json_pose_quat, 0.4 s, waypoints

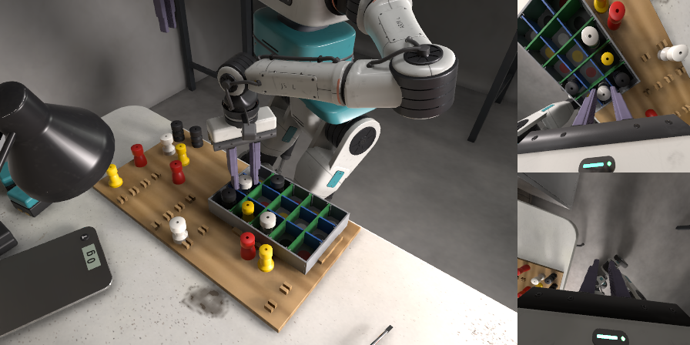R 319 -269 210, 0 0 -100, -84 -54 0, 24. L 362 270 66, -1 0 -100, 99 -16 -1, 33. Base. Camera 637 828 669, -36 -64 -68, -87 49 -1
{"right": {"position": [0.319, -0.269, 0.210], "rotation": [0.000, 0.878, -0.479, -0.002], "gripper": 0.024}, "left": {"position": [0.362, 0.270, 0.066], "rotation": [0.002, -0.762, -0.648, 0.002], "gripper": 0.033}, "base": [0.000, 0.000, 0.000]}

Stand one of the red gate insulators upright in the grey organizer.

{"right": {"position": [0.318, -0.269, 0.210]}, "left": {"position": [0.362, 0.270, 0.077], "rotation": [0.002, -0.762, -0.648, 0.001], "gripper": 0.045}}
